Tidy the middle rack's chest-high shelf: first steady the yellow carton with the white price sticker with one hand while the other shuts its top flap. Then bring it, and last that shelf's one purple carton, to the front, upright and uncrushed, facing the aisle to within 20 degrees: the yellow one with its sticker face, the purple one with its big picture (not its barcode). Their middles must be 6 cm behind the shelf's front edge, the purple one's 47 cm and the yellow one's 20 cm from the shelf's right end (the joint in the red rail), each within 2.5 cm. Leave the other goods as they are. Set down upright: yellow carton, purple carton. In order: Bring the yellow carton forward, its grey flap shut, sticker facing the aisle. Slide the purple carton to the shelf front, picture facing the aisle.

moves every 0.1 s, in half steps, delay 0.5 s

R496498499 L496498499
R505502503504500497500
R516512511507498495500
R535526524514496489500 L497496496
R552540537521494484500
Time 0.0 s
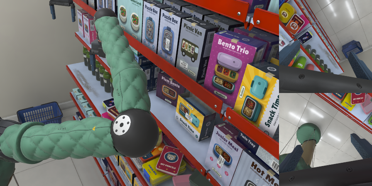C533 R470625483500600500597500474110e500601364 L398607596500600500403500526110e281574549

R561548546527494479500
R564552551530494476500
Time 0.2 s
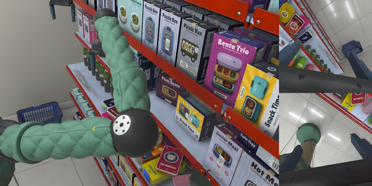C533 R471625483500600501597500474110e500601364 L398607596500600500403500526110e281574549

R561550554532496474500
R552548551530498474500
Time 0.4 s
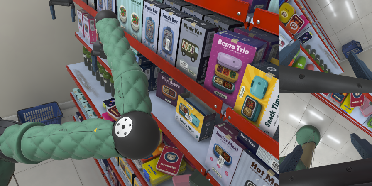C533 R474628486503600505597498475110e502605364 L398607596500600500403500526110e281574549

R548548550529498472500
R546546551529500470500
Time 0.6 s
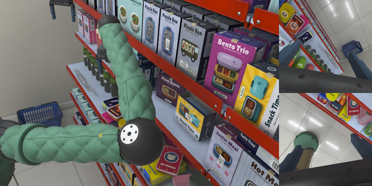C533 R481633491510599514597494477110e505612365 L398607596500600500403500526110e281574549

R539542546527502471500
R535540544527502473500
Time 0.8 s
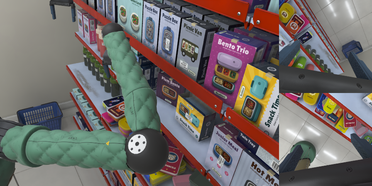C533 R488639496518595525597488478110e509620365 L398607596500600500403500526110e281574549

R532536541526504473500
R527532536524504475500
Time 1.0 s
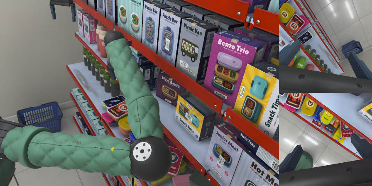C533 R493644502526590535595482477110e510626365 L398607596500600500403500526110e281574549

R523530534522506476500
R518526529522506478500
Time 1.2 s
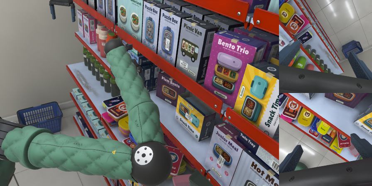C533 R498649507535583543593475474110e511628364 L398607596500600500403500526110e280574549

R515526528520506478500
R513522526518506478500
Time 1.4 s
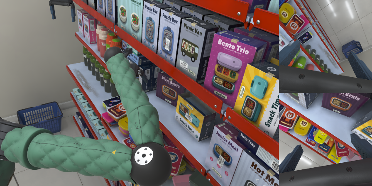C533 R501653512543576550590469470110e511628364 L398607596500600500403500526110e281574549

R511522524519508480500
R510520523521510480500
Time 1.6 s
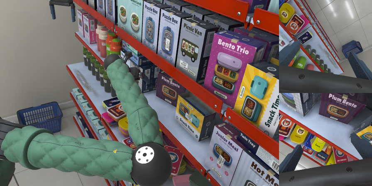C533 R504657516550568555587464466110e511629365 L398607596500600500403500526110e281574549

R510518521521512480500
R508520519519512480500
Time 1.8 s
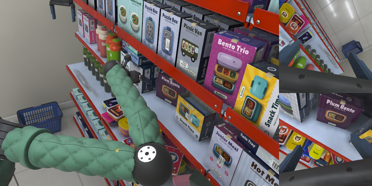C533 R506660519556559558583460461110e512631366 L398607596500600500403500526110e281574549

R506520519519514480500
R505518515521516480500
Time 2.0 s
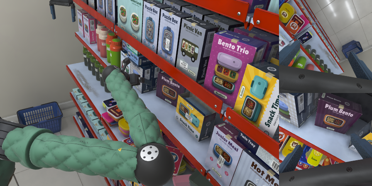C533 R508663522561551560579457456110e514634369 L398607596500600500403500526110e281574549

R503518514523518480500
R502516510523520480500
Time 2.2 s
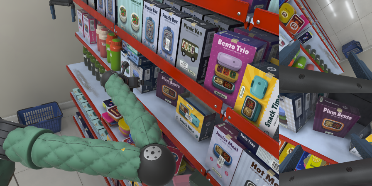C533 R509665524567542561574455450110e516638373 L398607596500600500403500526110e281574549

R501518506525524481500
R500514500525528483500
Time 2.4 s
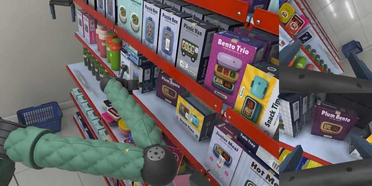C533 R510667527573534560568454444110e518645377 L398607596500600500403500526110e281574549

R499514494528534487500
R499512486529538491500
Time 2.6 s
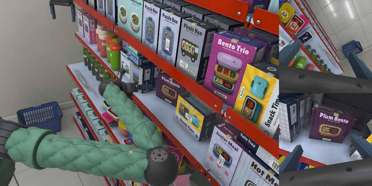C533 R511669528578524558561454436110e521652382 L398607596500600500403500526110e281574549

R500510476530540495500
R498504470526536499500
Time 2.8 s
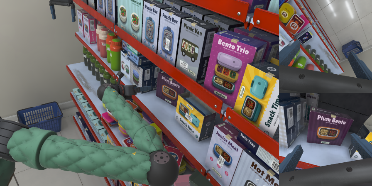C533 R511672529584513553553456427110e522662388 L398607596500600500403500526110e281574549

R495498474521528502500e486582547
R496496478515522503500e478602537
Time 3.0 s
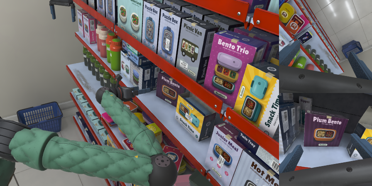C533 R511673529590505544542461418110e523674394 L398607596500600500403500526110e281574549

R500498478511518504500e461634534
R502498477511516506500e444658537
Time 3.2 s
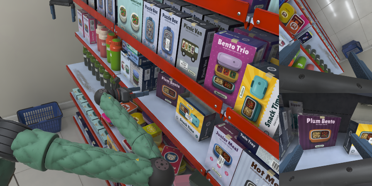C533 R512675527595499531529470409110e522684401 L398607596500600500403500526110e281574549

R502498475512516508500e427670546
R501496471512518510500e417668556
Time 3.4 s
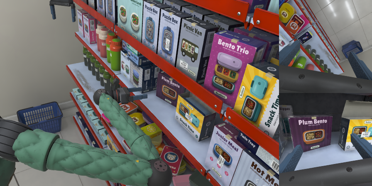C533 R512675524598498521520478405110e521691405 L398607596500600500403500526110e280574549

R500494469512520510500e414646565 L496498499
R500492465512520512500e406634574
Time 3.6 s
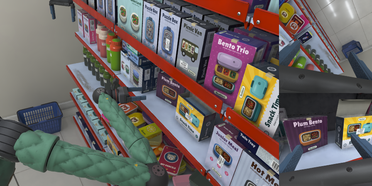C533 R512675522599499514514482403110e518704408 L397607596500600500403500526110e280574549

R501490461515522514500e398622586
R502492465513518514500e409598580
